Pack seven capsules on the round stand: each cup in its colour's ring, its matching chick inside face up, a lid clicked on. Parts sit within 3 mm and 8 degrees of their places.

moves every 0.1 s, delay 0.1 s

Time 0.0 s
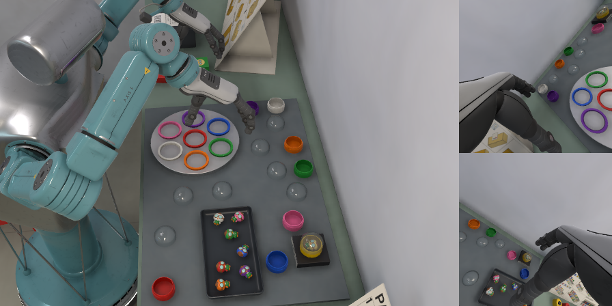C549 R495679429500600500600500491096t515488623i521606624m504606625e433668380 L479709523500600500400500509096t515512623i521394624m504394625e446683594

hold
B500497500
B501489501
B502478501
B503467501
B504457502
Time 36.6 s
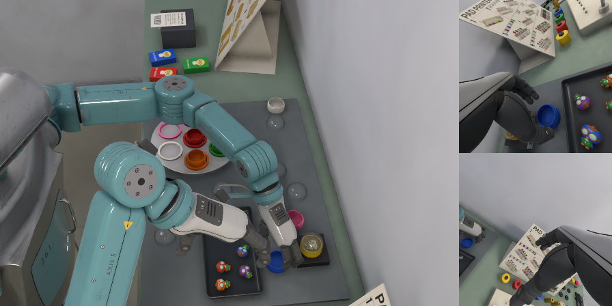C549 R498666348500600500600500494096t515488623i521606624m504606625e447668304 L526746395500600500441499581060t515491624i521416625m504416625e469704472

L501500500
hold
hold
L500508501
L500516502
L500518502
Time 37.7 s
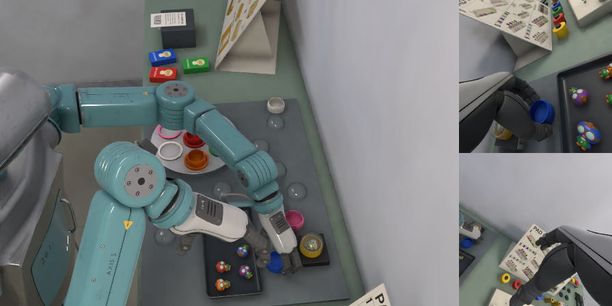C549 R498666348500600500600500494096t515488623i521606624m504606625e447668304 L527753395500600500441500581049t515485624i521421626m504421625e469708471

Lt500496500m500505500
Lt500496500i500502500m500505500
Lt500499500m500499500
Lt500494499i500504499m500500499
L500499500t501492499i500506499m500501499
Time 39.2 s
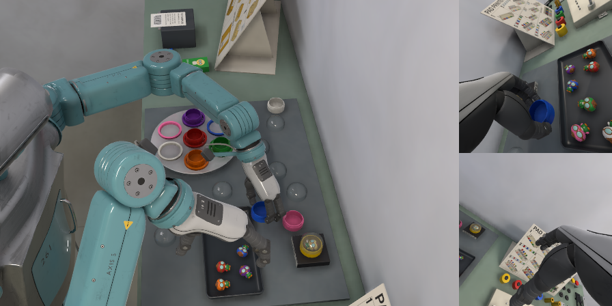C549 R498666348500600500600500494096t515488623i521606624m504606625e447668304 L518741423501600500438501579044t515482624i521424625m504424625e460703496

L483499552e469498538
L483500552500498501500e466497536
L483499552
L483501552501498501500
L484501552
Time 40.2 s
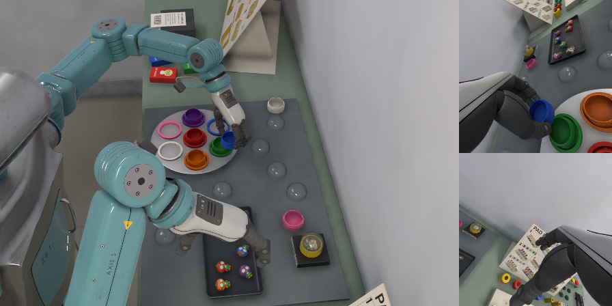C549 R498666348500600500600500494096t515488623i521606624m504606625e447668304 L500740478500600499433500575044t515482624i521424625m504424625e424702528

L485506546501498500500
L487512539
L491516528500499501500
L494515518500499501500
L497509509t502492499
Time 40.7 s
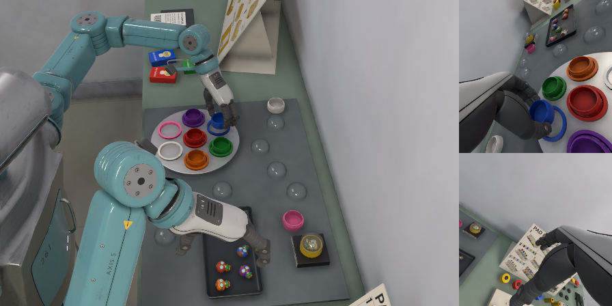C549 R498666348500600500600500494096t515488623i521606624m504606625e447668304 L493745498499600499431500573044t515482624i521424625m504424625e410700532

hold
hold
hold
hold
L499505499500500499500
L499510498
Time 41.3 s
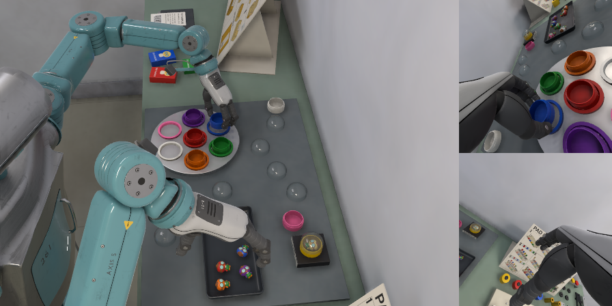C549 R498666348500600500600500494096t515488623i521606624m504606625e447668304 L493747500499600500431500572044t516483624i521424625m504424625e409700532

L499510499
L500506500t500494500i500504500
L500503500t500498500i500501500m500501500
L500502500t500501500i500499500m500499500
Li500498500m500498500
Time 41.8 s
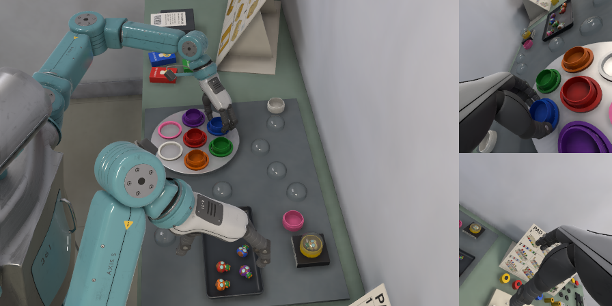C549 R498666348500600500600500494096t515488623i521606624m504606625e447668304 L492750499500600500431500572044t516483625i521424625m504424625e408700532

Lt500502500i500498500m500497500
Lt500502500i500497500m500497500
L500499500m500497500
L500492500t500505500i500495500m500493500
L501485499
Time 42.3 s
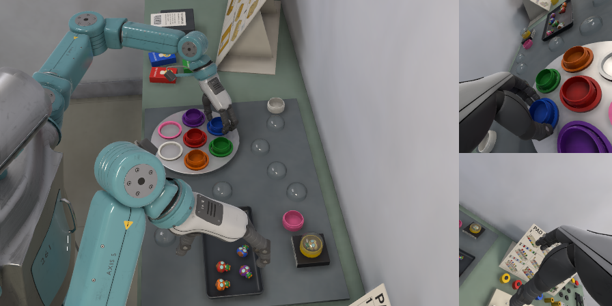C549 R498666348500600500600500494096t515488623i521606624m504606625e447668304 L492751499500600500431500572050t516486625i521420625m504421625e408700532

L504481493500499500500m500497500
L509483484500498500500i500498500
L517490470500496500500t499501500
L524498460500494500500
L528501454500493500500e536502489
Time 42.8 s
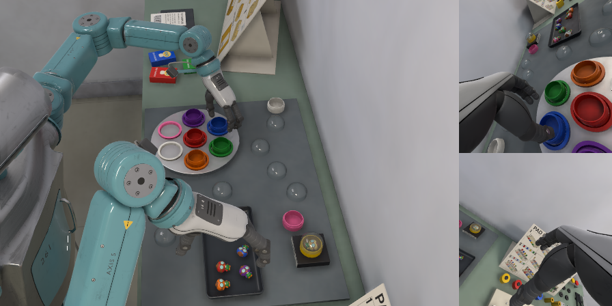C549 R498666348500600500600500494096t515488623i521606624m504606625e447668304 L495743495500600500429500571059t516490625i521416625m504416625e413701531

L528501452500493499500e538502486
L528500452500493499500
L528502452500493500500
L528502453500493500500
L528502453500493499500
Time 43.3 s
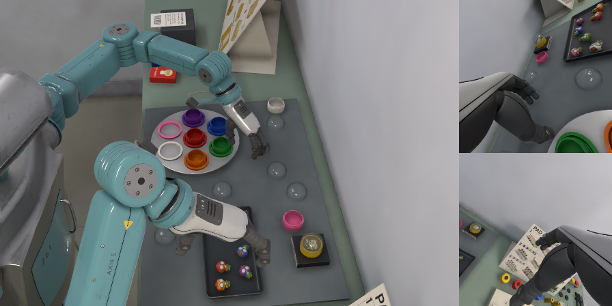C549 R498666348500600500600500494096t515488623i521606624m504606625e447668304 L511744468500600500420500561060t515490625i521416625m504416625e433703523

L528502453500493499500
L528502452500493499500e536499466
L528502452499493500500
L527501453499493500500
L527502454500493499500
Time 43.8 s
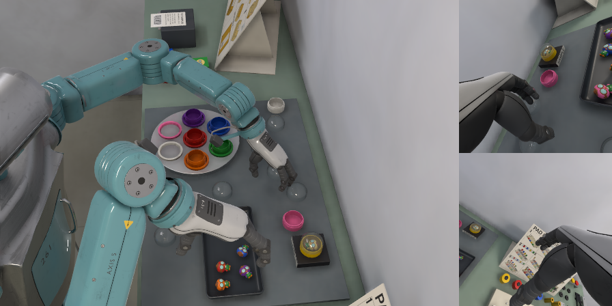C549 R498666348500600500600500494096t515488623i521606624m504606625e447668304 L526745442500600500413500550060t515490625i521416625m504416625e454704505

L526502456500494499500
L520501466500495499500
L513501478500496499500
L507500489
hold
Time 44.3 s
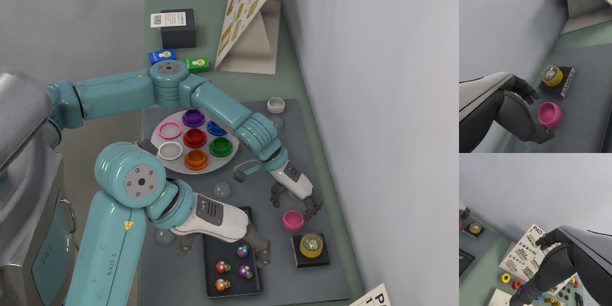C549 R498666348500600500600500494096t515488623i521606624m504606625e447668304 L537745423500600500409500541060t515490625i521416625m504416625e465704485

hold
hold
L500509502
L500517502500500501500
L500518502e499505501
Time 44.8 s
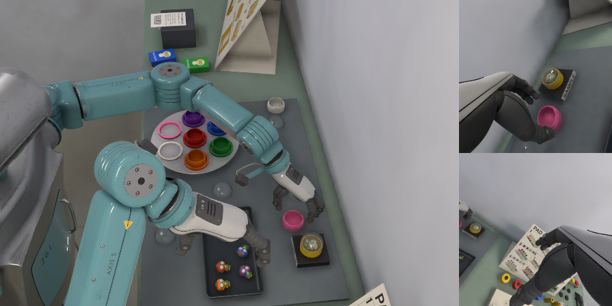C549 R498666348500600500600500494096t515488623i521606624m504606625e447668304 L538747422501600500408501540060t515490625i521416625m504416625e465705484

L500515501t500498500i500503500m500503500
L500509500t500492500i500509500m500508500
L500506500t500499500i500501500m500501500
Lt500495500i500503500m500501500
Lt500499500i500502500m500502500
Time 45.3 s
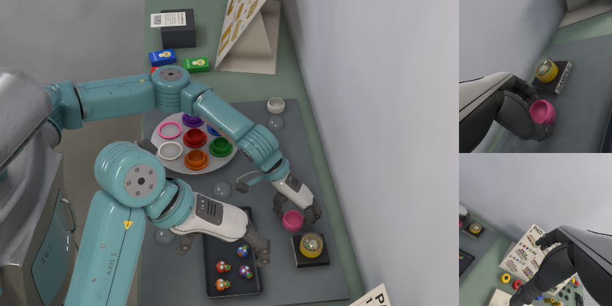C549 R498666348500600500600500494096t515488623i521606624m504606625e447668304 L538753422500600500408500540050t515486625i521421625m504421625e465707485

Lt500496500i500505500m500505500
Lt500496500i500505500m500505500
Lt500496500i500504500m500505500
Li500502500m500499500
Lt501493499i499504500m501500500
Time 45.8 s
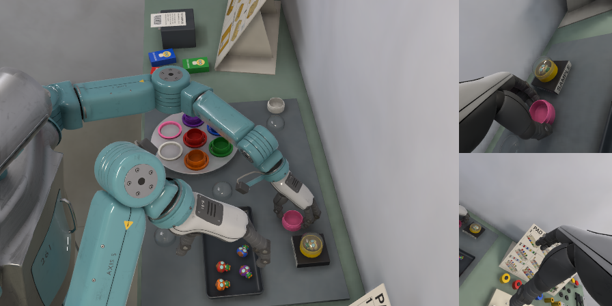C549 R498666348500600500600500494096t515488623i521606624m504606625e447668304 L538753422500600500408500540045t515484625i521424626m504425625e465707485

L500498500t501492498i499504499
L499496501t501491499i500506499m500503500
L495493504500501500500i500507499m500504499
L490492509t500492499
L482491518500502500500
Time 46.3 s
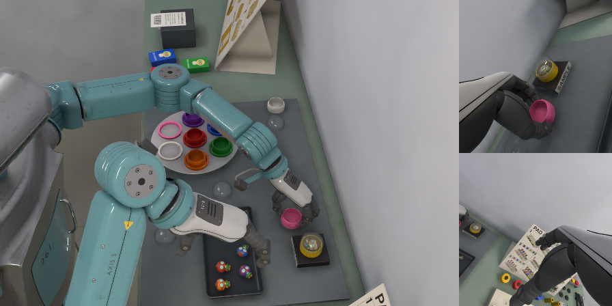C549 R498666348500600500600500494096t515488623i521606624m504606625e447668304 L537752423500600500409500541044t515483624i521424625m504424625e465707486

L473491526500503500500
L465491533500503500500
L460491537500503500500e470494545
L459491539500504501500e465493544
L458491539500504501500e462494540
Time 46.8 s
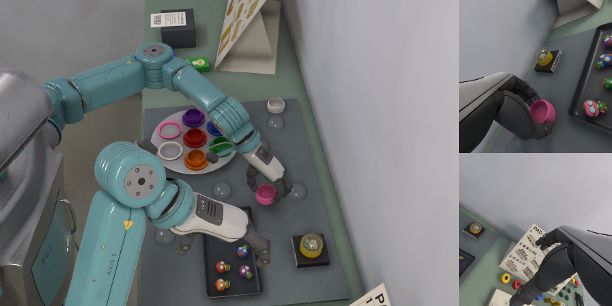C549 R498666348500600500600500494096t515488623i521606624m504606625e447668304 L522747437501600500411501545044t515483624i521424625m504425625e454705504

R500500500 L458491539500504501500e458494538
L458492539500505501500
L459493539500505501500
L458494539500504501500
L458496539501504501500
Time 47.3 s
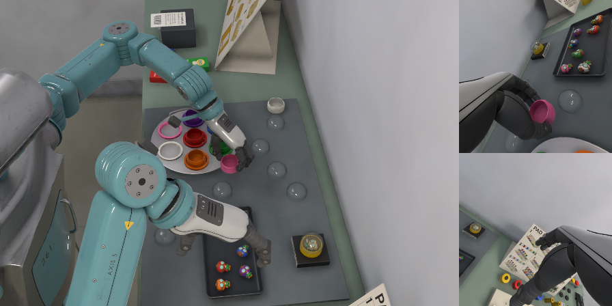C549 R498666348500600500600500494096t515488623i521606624m504606625e447668304 L498742460501600500415501552044t515483624i521424625m504425625e431702524

L458499539501504501500
L458500539500504501500
L458500539500504501500
L459500540500504501500
L460501539500504501500
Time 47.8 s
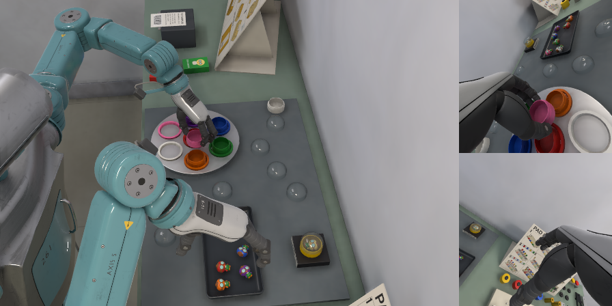C549 R498666348500600500600500494096t515488623i521606624m504606625e447668304 L476742480500600500419500558044t515483624i521424625m504425625e400698533

L463505535500504501500e446497495
L468509530500503500500e457501492
L477511521500502500500
L486511513
L494507506
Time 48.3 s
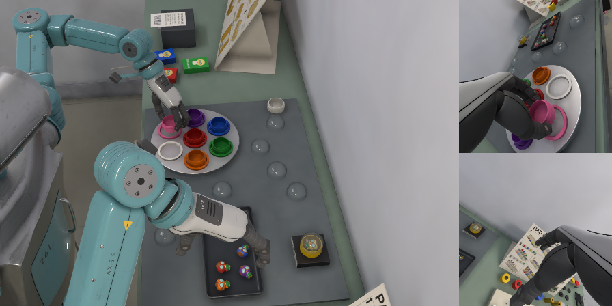C549 R498666348500600500600500494096t515488623i521606624m504606625e447668304 L460745495501600500422501562044t515483624i521424625m504425625e374697530

hold
hold
hold
L500506500501501501500
L500511499
L500510499
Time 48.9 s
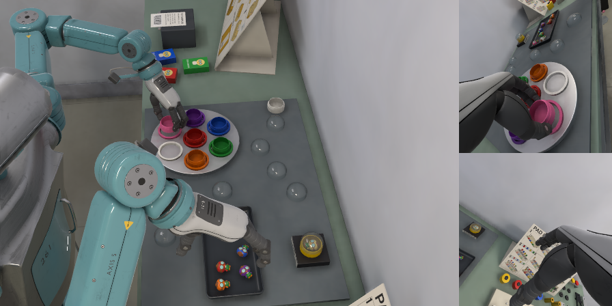C549 R498666348500600500600500494096t515488623i521606624m504606625e447668304 L459747496500600501422500563044t515483624i521424625m504425625e373697530

L500506499t501493499i500505499m500502500
L500504500t500498500i500502500m500501500
Lt500501500i500499500m500499500
Lt500501500i500498500
Lt500502500i500498500m500498500
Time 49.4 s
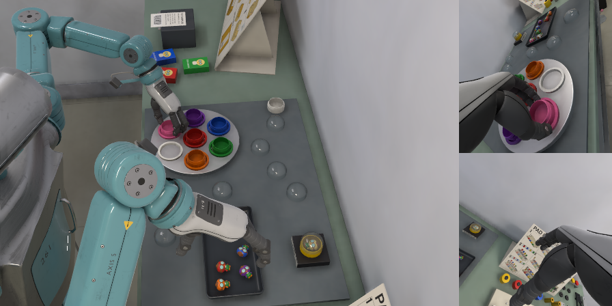C549 R498666348500600500600500494096t515488623i521606624m504606625e447668304 L459751496500600501422499563045t515485624i522424625m504424625e373696530

Lt500502500i500497500m500497500
L500499500t500502500i500497500
L500493500t500505500i500492500m500494500
L502485500
L509482503500498500500i500496500m500496500
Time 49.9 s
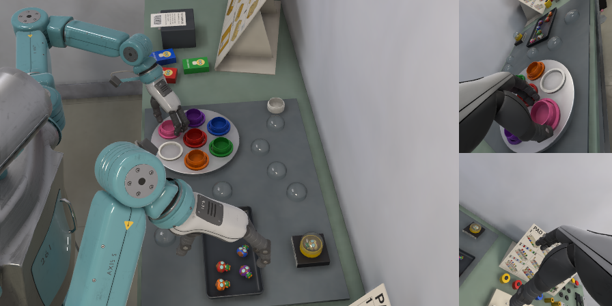C549 R498666348500600500600500494096t515488623i521606624m504606625e447668304 L459749496500600501422499563056t515489624i522417625m504419625e373696530

L518483506499495500500
L533490511499492500500
L545498515500489500500
L551502517501487500500
L553503518500487500500
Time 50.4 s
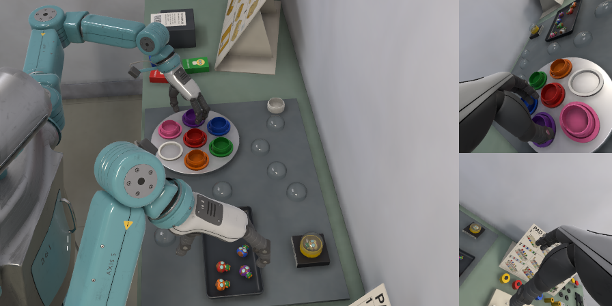C549 R498666348500600500600500494096t515488623i521606624m504606625e447668304 L474743501499600500415499552060t515491624i522415625m504416625e384696532

L553502518500487499500
L553503518501486499500
L553503518501486499500
L554503519501486499500
L553503519501486500500
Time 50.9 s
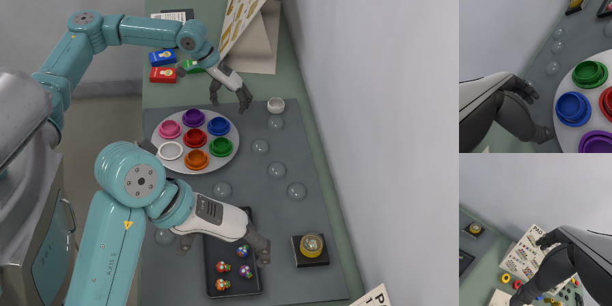C549 R498666348500600500600500494096t515488623i521606624m504606625e447668304 L502744511499600500405499530060t515491624i522415625m504416625e408700532

L553502518501487500500e545503485
L553502518501487499500
L550502518501487499500
L538503514501490499500
L526502510501493499500
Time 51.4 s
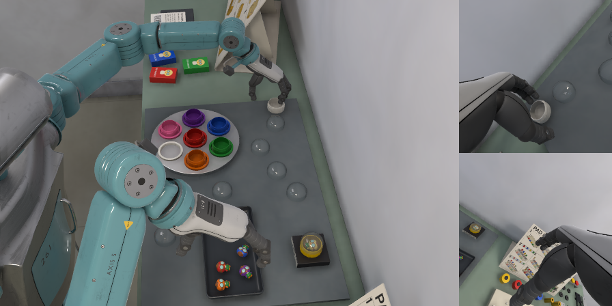C549 R498666348500600500600500494096t515488623i521606624m504606625e447668304 L529746520499600500400499507060t515491624i522415625m504416625e432702523

L513500505
L504500502
hold
hold
L500508501
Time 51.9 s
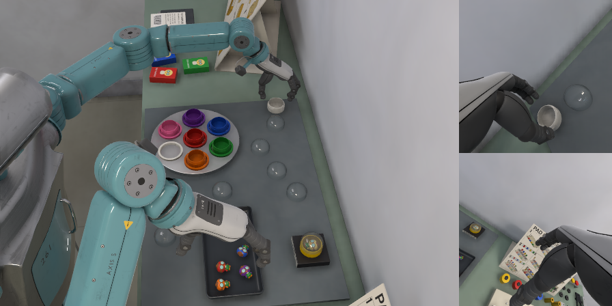C549 R498666348500600500600500494096t515488623i521606624m504606625e447668304 L534746522499600500400499503060t515491624i522415625m504416625e439702519

L500516501500500499500
L500517501500499499500
L500514501t500496500i499503500m500503500
L500509501t500491500i499508500m500508500
L500505500t500498500i500501500m500501500
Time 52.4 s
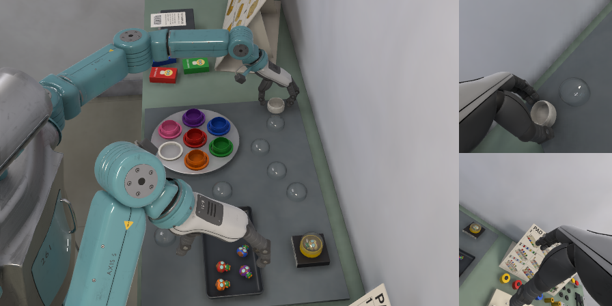C549 R498666348500600500600500494096t515488623i521606624m504606625e447668304 L534753522500600500400500502057t515489624i521417625m504418625e438705519

Lt501495500i500503500m500501500
Lt500499500i500502500m500502500
Lt500496500i500505500m500505500
Lt500496500i500505500m500505500
Lt500499500i500505500m500505500
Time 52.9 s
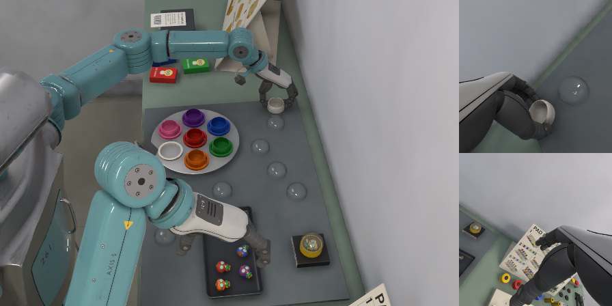C549 R498666348500600500600500494096t515488623i521606624m504606625e447668304 L534753522500600500400500502046t515484625i521423626m504423625e438705519

Lt500496500i500502500m500500499
Lt501492499i500503499m500501499
L499496499
L497492498500501500500t501491499i500505499m500503500
L489487493500504500500t500492499
L480484487500508500500
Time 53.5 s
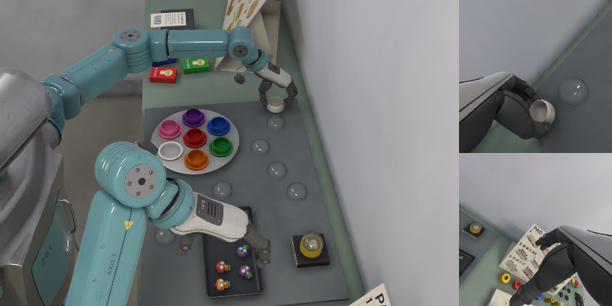C549 R498666348500600500600500494096t515488623i521606624m504606625e447668304 L533752522500600501400500503044t515482625i521423625m504423625e438705520

L469482481500511500500
L461481476499514501500
L455483473499516501500
L454485472500517500500
L453490471500517500500
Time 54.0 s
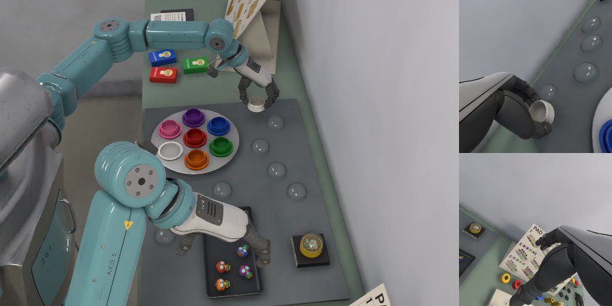C549 R498666348500600500600500494096t515488623i521606624m504606625e447668304 L519744513500600500402500520043t515482624i521424625m504424625e423702528

L453494471499517501500
L453499471499517501500
L454500471499517501500
L454500471499517501500
L454500472499517501500
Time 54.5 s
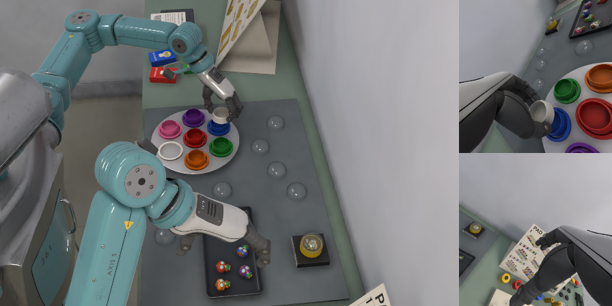C549 R498666348500600500600500494096t515488623i521606624m504606625e447668304 L492740496501600501414500551043t515482624i521424625m504424625e405699533

L453500471499517501500e474498501
L454501472500517501500e475501500
L458507474500516501500
L464513478499513501500
L475516484499509501500
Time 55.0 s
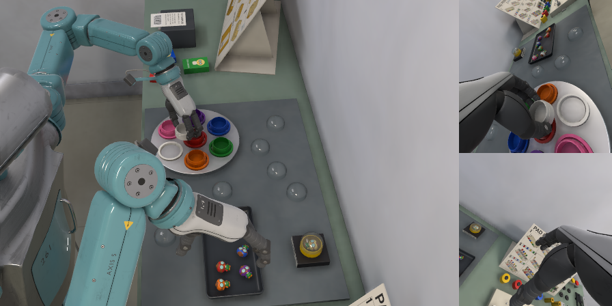C549 R498666348500600500600500494096t515488623i521606624m504606625e447668304 L468741482501600501433500574043t515482624i521424625m504424625e390698533

L485514490499506500500
L493509495
L497503499500501501500
hold
hold
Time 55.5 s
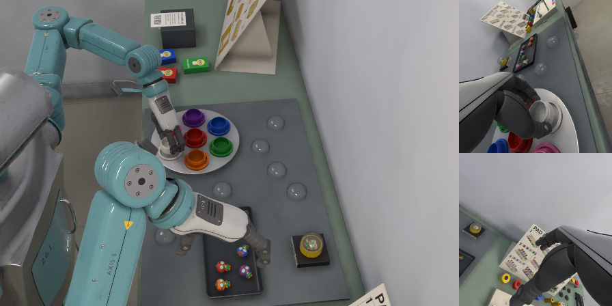C549 R498666348500600500600500494096t515488623i521606624m504606625e447668304 L460747477500600500441500581043t515482624i521424625m504424625e386697533

L501506500
L501511499
L501510499
L501506500500500499500t500494499i500503500
L500503500t500498500i500501500m500501500
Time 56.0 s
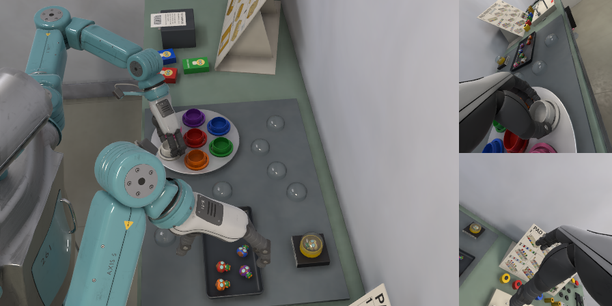C549 R498666348500600500600500494096t515488623i521606624m504606625e447668304 L460750477500600500441500581043t515482624i521424625m504424625e387697533

L500502500t500501500i500499500m500499500
Lt500501500i500499500m500498500
Lt500502500i500498500m500498500
Lt500502500i500497500m500497500
L500499500t500502500m500497500
L500493500t500505500i500496500m500494500
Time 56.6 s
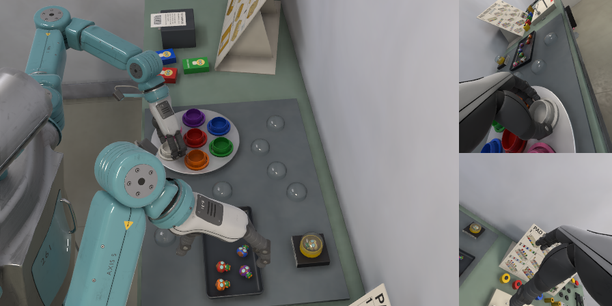C549 R498666348500600500600500494096t515488623i521606624m504606625e447668304 L461751477500600500441500581048t515485625i522422625m504422625e386697533

L500486500m500496500
L500483500m500498500
L500484500
L500490500
hold
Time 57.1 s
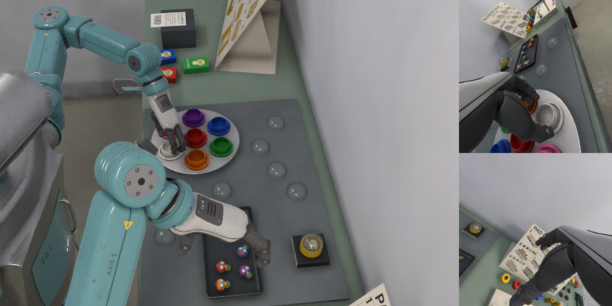C549 R498666348500600500600500494096t515488623i521606624m504606625e447668304 L461744477500600500441500581057t515489625i522418625m504417625e386697533

Li499499500
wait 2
Lt500502500i500496501m500505498
Lt500509501i498489501m500521489
Lt500517500i496482500m501533472
Lt500519498i495483497m502532459
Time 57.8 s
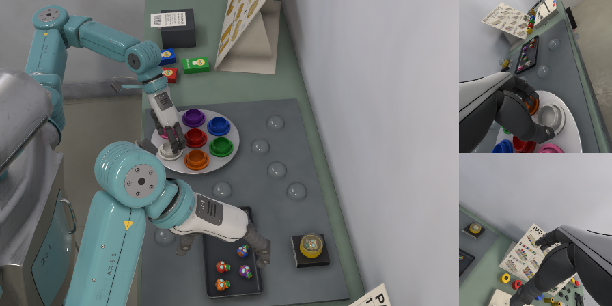C549 R498666348500600500600500494096t515488623i521606624m504606625e447668304 L461743477500600500441500581059t515492625i520412626m504425622e386697533

Lt500514497i496489497m501516465
Lt500507498m501506479
hold
Lm501501496
hold
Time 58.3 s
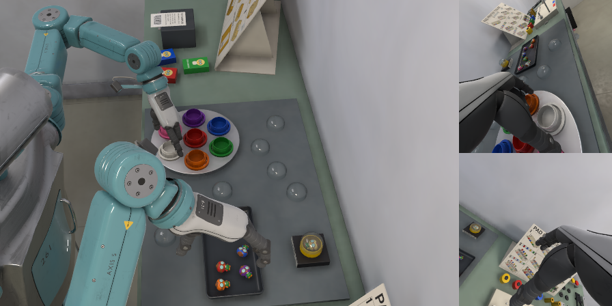C549 R498666348500600500600500494096t515488623i521606624m504606625e447668304 L461743477500600500441500581071t515511623i515395624m506456577e386697533

hold
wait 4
L502500495500501501500t500489502i500511502
L505501488499502501500t500484502i500517502
L510501477499503502500t500484501i500516501
L514501467498505502500t500488500i500512500
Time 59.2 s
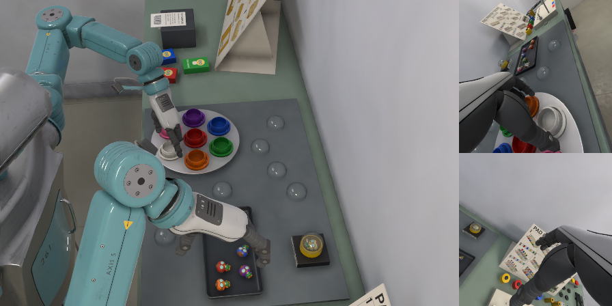C549 R498666348500600500600500494096t515488623i521606624m504606625e447668304 L461744475499600500442500581058t515503624i515405625m507456575e389697533

L518502458498507503500t500489500i500512500
L520502453498508504500t500487500i500512500
L521502450497508504500t500488500i500512500
L521502450497507504500t500490500i500512500e560506481
L521502450498507503500t500491500i500511500
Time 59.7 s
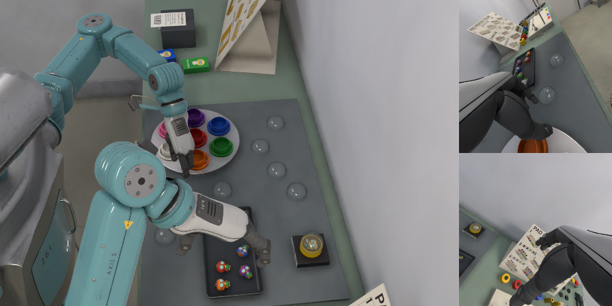C549 R498666348500600500600500494096t515488623i521606624m504606625e447668304 L470744453493600497452500588028t515483625i515425625m507456575e417701530

L521501450498508503500t500491500i500505500
L521502449497508504500t500500499
L521502449498508504500t501496499i501506499m500500498
L521502450498508504500t500498500i500503500m499500500
L520502450498508504500t500497500
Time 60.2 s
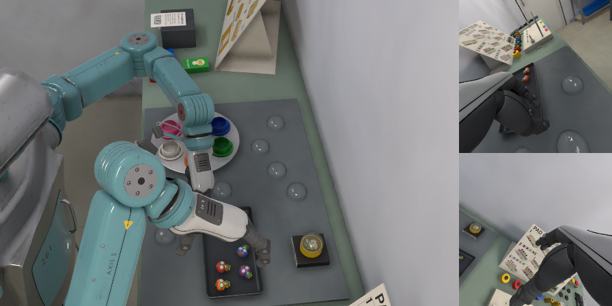C549 R498666348500600500600500494096t515488623i521606624m504606625e447668304 L481745426484599495466499594015t515475624i515435625m507456574e446704513

L520502450498508504500t500501500m500500501e534503453
L521502449498507503500t500496499i500504499m500500499e531501449
L521501449499507503500t500499500i499500500m501500500
L520502451499508504500t500499500i500502500m500500499
L519502455499507503500t500496499i501504499m500500498
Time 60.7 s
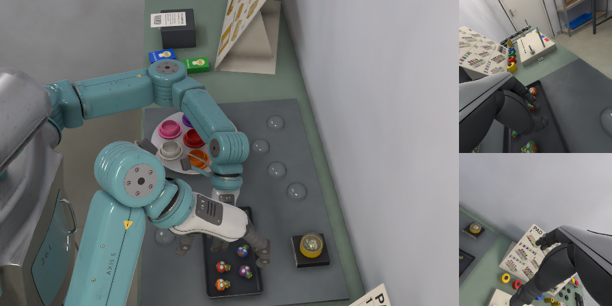C549 R498666348500600500600500494096t515488623i521606624m504606625e447668304 L492746399476597495479500598008t515471624i515438625m506456574e465706486

L516502461499505503500t500499500i500499500m500500501
L512502473499504502500m500500501
L507502483
L504501493500501500500
hold
